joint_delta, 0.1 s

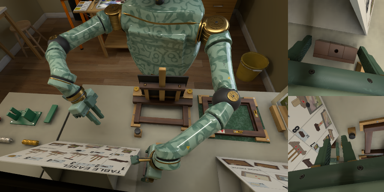R joints 94 36 -78 90 123 -88 -23, 563 -98 1017, 11 45 -89, -97 -15 -20, 24. L joints 83 25 -75 60 115 -87 -21, 635 132 887, 8 -37 -92, -98 -22 0, 100. Torso joints 292. Base. Camera 750 229 1584, -51 -28 -81, -38 92 -8

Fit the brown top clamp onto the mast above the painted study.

L496495500493494507495500 B500500500
